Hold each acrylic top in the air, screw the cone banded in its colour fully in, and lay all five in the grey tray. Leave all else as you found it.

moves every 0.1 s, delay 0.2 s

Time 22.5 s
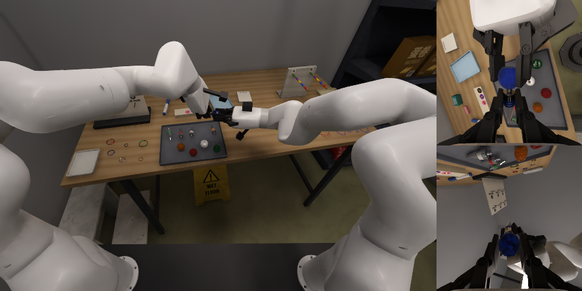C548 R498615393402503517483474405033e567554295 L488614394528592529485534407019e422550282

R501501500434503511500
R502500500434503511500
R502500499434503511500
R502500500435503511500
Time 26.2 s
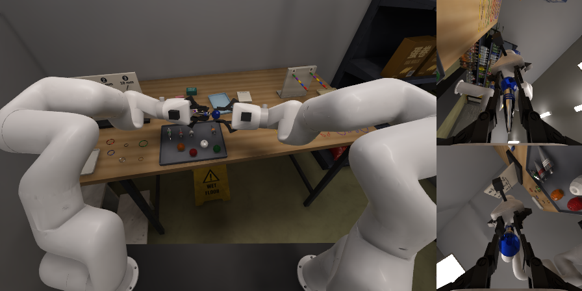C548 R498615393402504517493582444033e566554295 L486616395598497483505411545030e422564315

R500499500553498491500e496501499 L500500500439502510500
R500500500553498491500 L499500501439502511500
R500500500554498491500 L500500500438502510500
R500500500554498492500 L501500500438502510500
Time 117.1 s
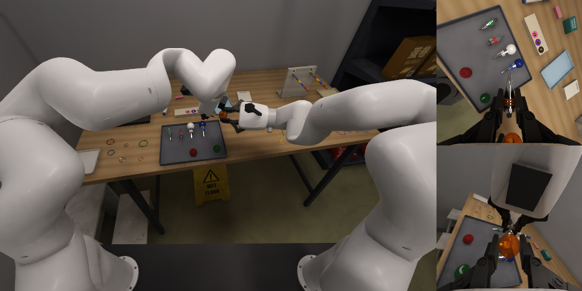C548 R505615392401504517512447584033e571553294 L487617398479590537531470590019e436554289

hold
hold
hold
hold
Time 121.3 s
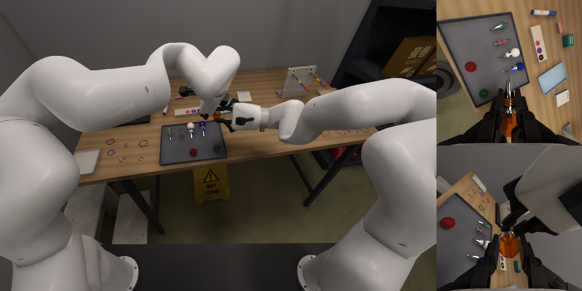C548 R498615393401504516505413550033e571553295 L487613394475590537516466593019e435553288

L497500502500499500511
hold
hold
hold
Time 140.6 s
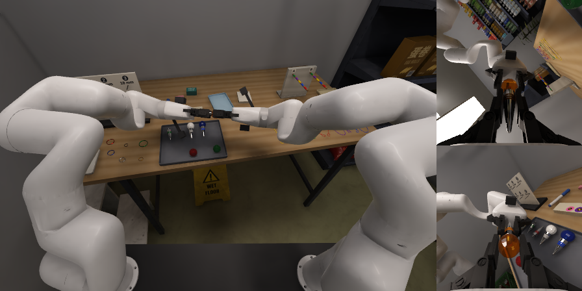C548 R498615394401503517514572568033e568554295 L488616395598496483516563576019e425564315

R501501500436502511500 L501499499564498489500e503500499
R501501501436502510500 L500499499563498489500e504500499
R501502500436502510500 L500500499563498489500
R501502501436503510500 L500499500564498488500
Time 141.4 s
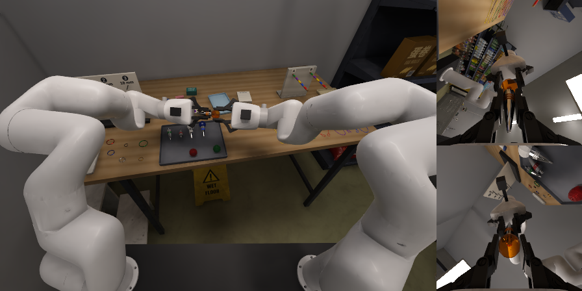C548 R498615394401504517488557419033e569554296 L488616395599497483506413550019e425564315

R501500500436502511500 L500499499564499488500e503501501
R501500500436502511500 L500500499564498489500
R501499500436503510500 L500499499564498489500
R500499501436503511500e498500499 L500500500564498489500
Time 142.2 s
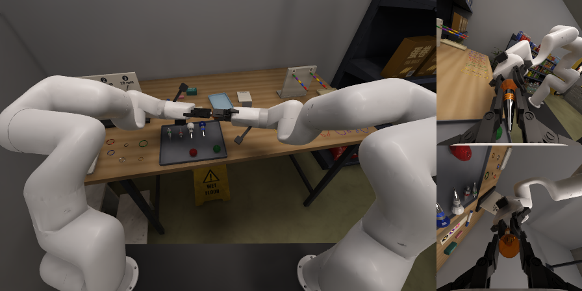C548 R498615393401503517490410458033e570554295 L488615395598497483483465408019e426564315

R500499500483500503500 L500500500517499497500
R500499500490500502500 L500500500511500498500
R500500500495500501500
hold
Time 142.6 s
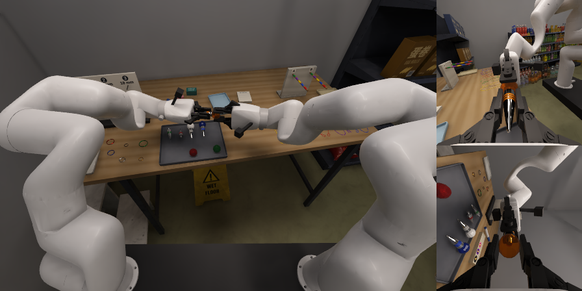C548 R498615393401504517497400505033e570554295 L488615395599496483484513402019e425564315

R500500500
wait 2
L500500500501500500511
R500500500499501500500
hold
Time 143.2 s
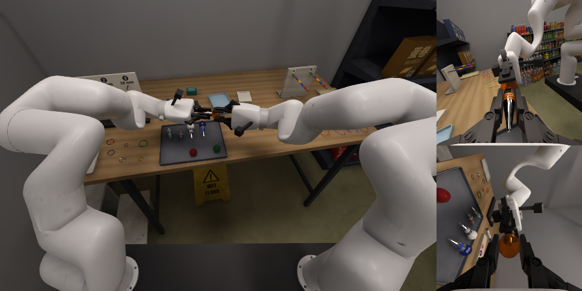C548 R498615393401503517498400509033e570554295 L488615395598496483484518403019e425564315

hold
L500500500503499505500
L500500499508497513500
L500498499513494523500
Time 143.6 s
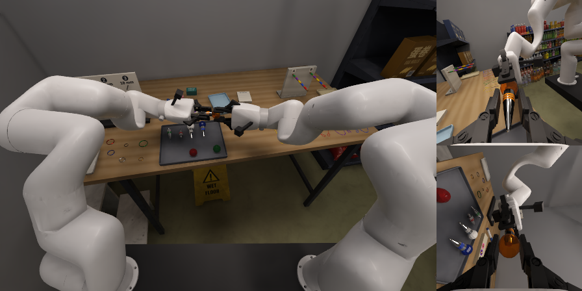C548 R498615393402504517498400510033e570553295 L488615395598497483484518403030e425564315

L500499499515491530500
L499499500515488536500
L499499499514486540500
L499499499513485542500
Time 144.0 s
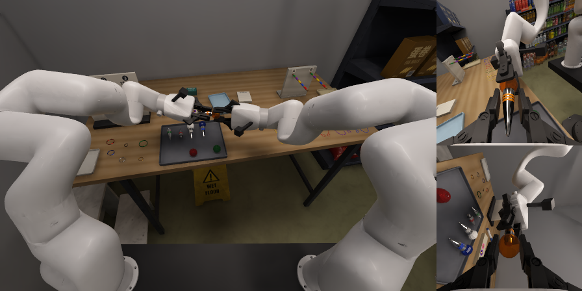C548 R498615393402504517498400510033e570553295 L488615395597523491484528405030e425557304

L499497499512484542500
L500497500511483542500
L502495499511483539500
L503496499510485535500
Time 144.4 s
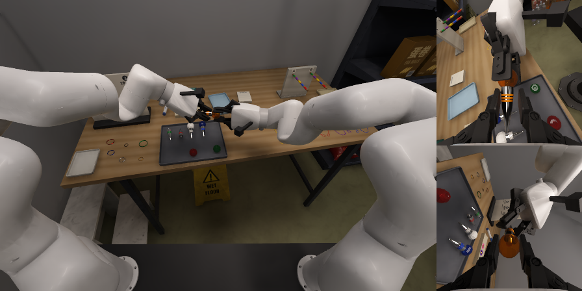C548 R498615393402504517498400510033e570553295 L488616394572568514485535408030e421550285

L502497499509487530500
L501498501506490522500
L501500500503494512500
hold
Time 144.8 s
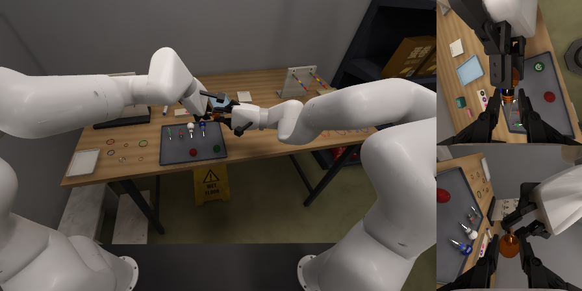C548 R498615393402504517498400510033e570553295 L488614394530589535485541410030e420549280

hold
hold
hold
hold
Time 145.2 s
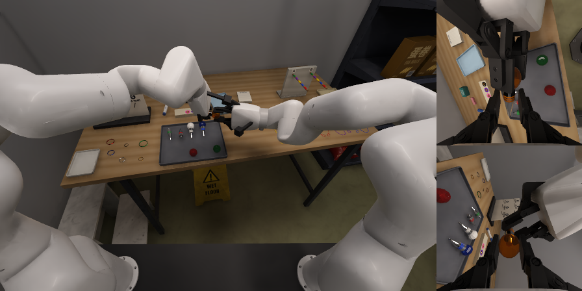C548 R498615393402504517498400510033e570553295 L488614394519590539486542410030e422550281

L500500500500500500470
hold
hold
hold
hold
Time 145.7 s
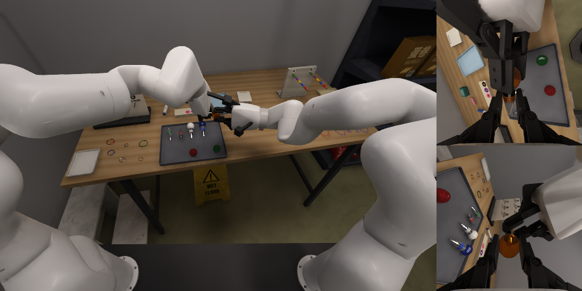C548 R498615393402504517498400510033e570553295 L488614394519590539486542410020e422550281

hold
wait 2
R500500500500500500514
hold
R500500500 L500500500
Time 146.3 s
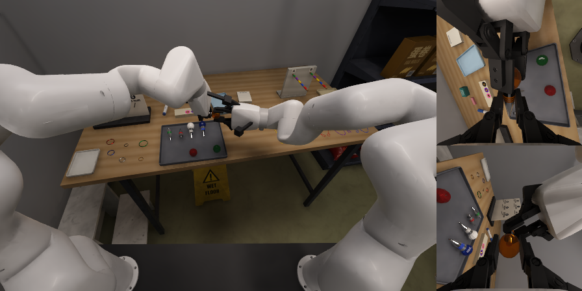C548 R498615393402504517498400510033e570553295 L488614394519590539486542410019e422550281

hold
R504500499 L498500501
R512500498 L495500502500499500500
R525499497 L492503504500495498500
R538498495 L493506506499488496500
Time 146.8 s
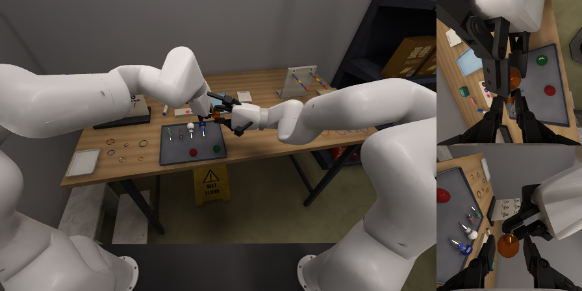C548 R498615393402504517498400510047e570553295 L488614394519590539486541410019e422550281

R546498493512499498500 L496511507500479495500
R548498493534498495500 L501515507503469495500
R536499495553497491500 L504518507505463494500
R519499497561497490500 L505519507506461492500
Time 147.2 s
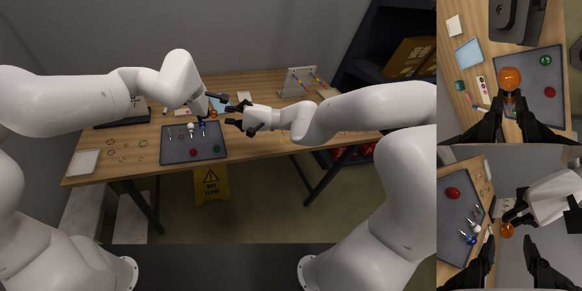C548 R511615391402504518497400506047e575552292 L486616396517590541501541409019e422550281

R505500499562497489500 L505518508506461491500
R500500499562497489500 L505519509505461489500
R500500500562498489500 L506519511503463488500
R500499500562498490500 L505519513501464486500
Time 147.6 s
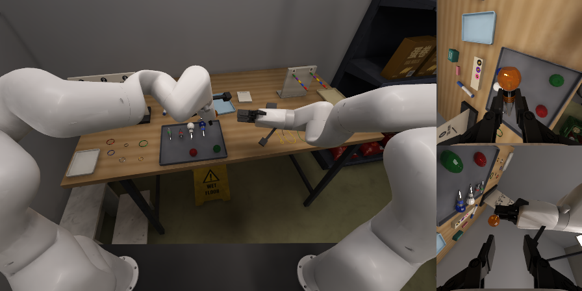C548 R520614390401503517487424436047e577552292 L487623399502586551548544424019e426551285

R499500500561498490500 L505519514499466485500
R500500500562498489500 L506520515497466484500e522511518
R500500500562498489500 L506520516495467484500
R500500500561498490500 L505519518493469483500
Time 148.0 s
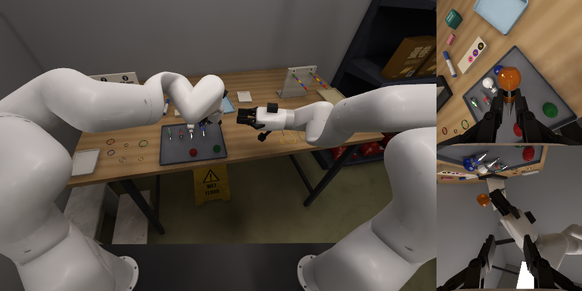C548 R520614390402503517483497402047e578552292 L489631404492586551584533457019e432554292

R500501500561497490500 L506520519491472484500
R500500500561498489500 L504522518489475485500
R500500501562498489500 L505526514490481488500
R500500500561498490500 L503528508495488493500
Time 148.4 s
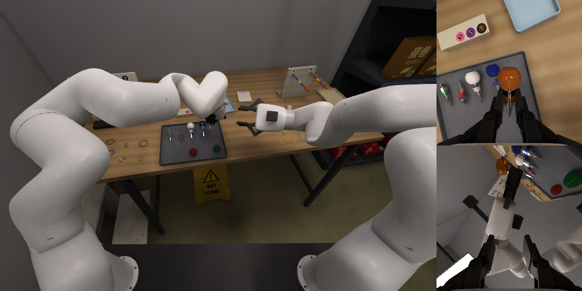C548 R520614390401503517491572431047e578552292 L491638411492592539599511495019e440559300

R500500500562497490500e496501501 L501529504498494497500
R500500500562498489500e496500500 L500527500500497499500
R500500500562498489500 L500518500
R500500500561498490500 L500511500
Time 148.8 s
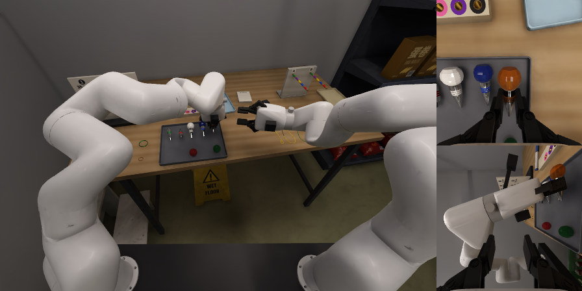C548 R520614390401503517505600507047e577552292 L493649414496596529599500514019e444565308

R501500500550498492500 L501505500
R499500500527499495500
hold
R500499500501500500500
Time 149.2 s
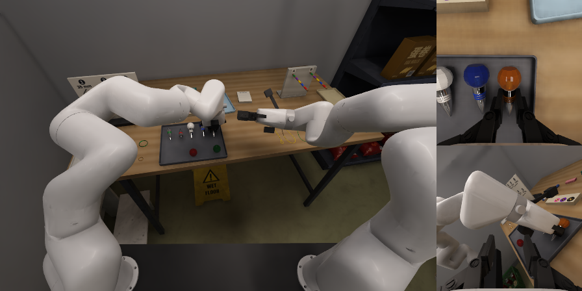C548 R520614390401503517515564575047e577552292 L493654415496596529599500515019e445566309

hold
hold
L500501500500500500526
hold
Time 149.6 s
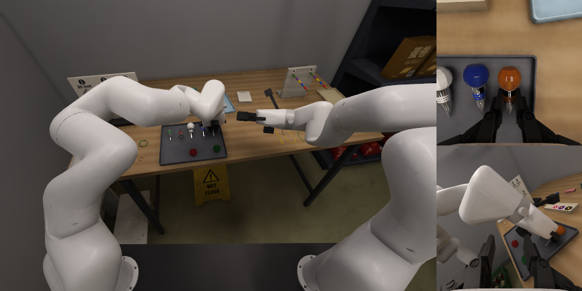C548 R520614390401503517516558580047e577552292 L493654415496596529599500515019e445566309

hold
hold
hold
hold
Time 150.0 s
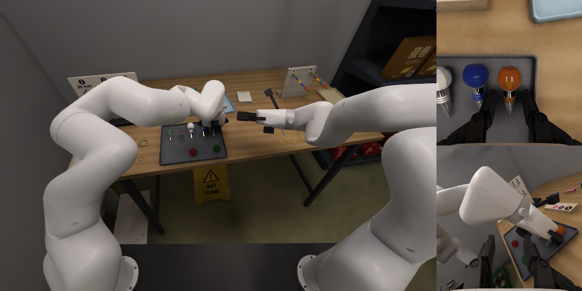C548 R520614390401503517516558580047e577552292 L493655415496596529599500515045e445566309

R502500500501500500500 L500497500
R510500498507500499500 L500485500
R520500497514500497500 L500472499500499500500
R526499496519500497500 L502463492499495499500
R524499496519499497500 L503465482497488499500
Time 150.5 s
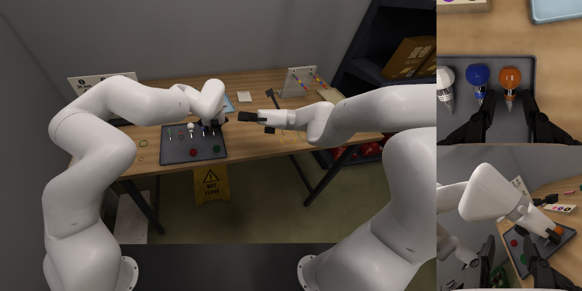C548 R522614389402503517516553583047e577552291 L493652414496596529599500515045e445566308

R515500497512499498500 L505477468495478498500
L507487457494469497500
L508497448493464497500
R499500500 L508501447493462497500
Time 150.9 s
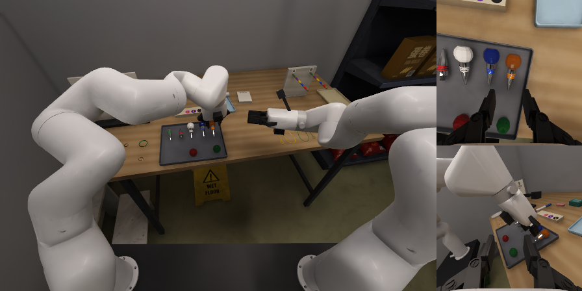C548 R530614388402503518518535592047e579551291 L494640408494596526595498530045e443562303

L507503454493467497500
L506506464495474498500
L502509479496484499500
L502509489
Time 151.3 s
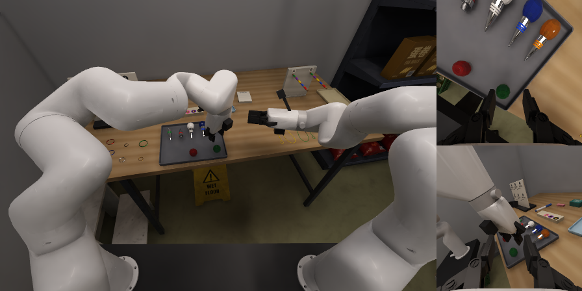C548 R530614388402503517517534592047e579551291 L497640388489599512569499572045e442558296

L500506497499498500500
hold
hold
hold
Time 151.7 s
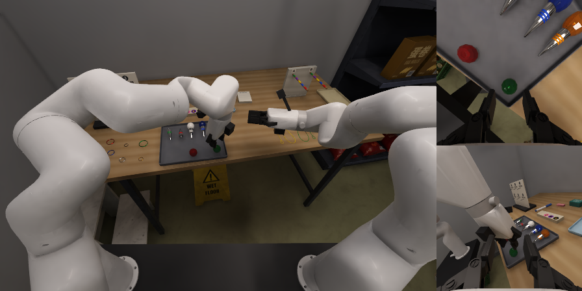C548 R530614388402503517517535592047e579551291 L497643384489599509561500579045e442558295

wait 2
L500510500500498500500
L500519500500497500500
L499527500
L500525500500498499500
L500518500
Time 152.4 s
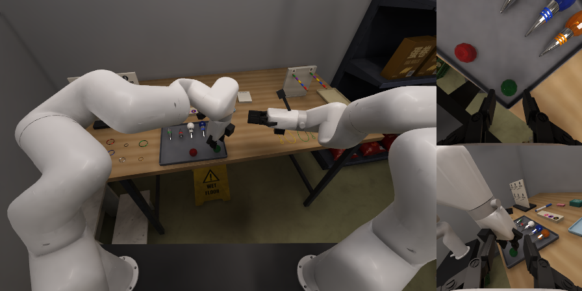C548 R530614388402503517517535592047e579551291 L498644384489599509560500580045e442558296

L500513499
hold
hold
hold
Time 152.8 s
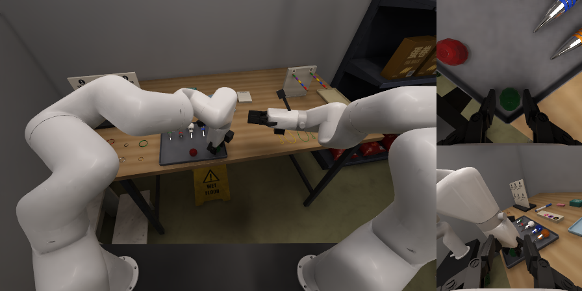C548 R530614388402503517517535592047e579551291 L497654384489599508558500582045e444559297

hold
L500500500500500500460
L500500500500500500460
L500500500500500500460
L500500500500500500466
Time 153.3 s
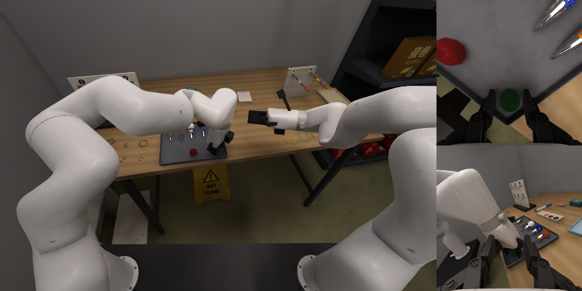C548 R530614388402503517517535592047e579551291 L497654384489599508558500582045e444559297

hold
hold
L500493500
L500480500
L500466502501501497500
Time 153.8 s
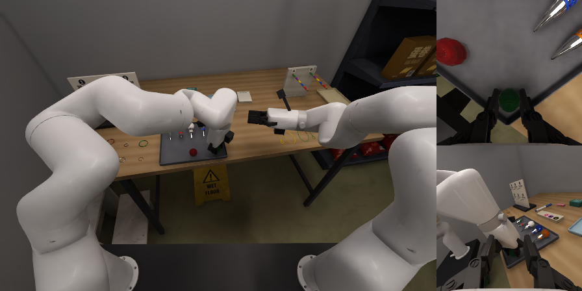C548 R530614388402503517517535592047e579551291 L497654384489599508558500582033e444559297

L501459503502503492500
L500463506502508484500
L500469511502513474500
R496500501 L499475515502517466500
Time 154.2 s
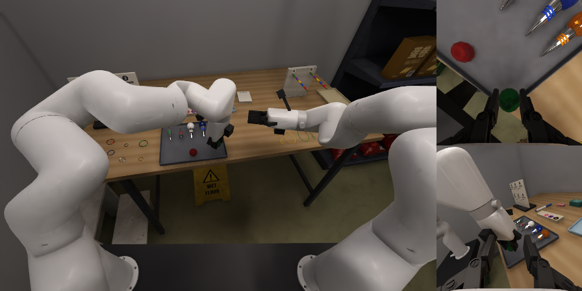C548 R530614388402503517517535592047e579551291 L498644384493599509559496581033e440557295

R489501502 L499479517502518460500
R481501502 L499480516503517458500
R477501503 L498481515504515457500
R475501504 L499480512505513457500
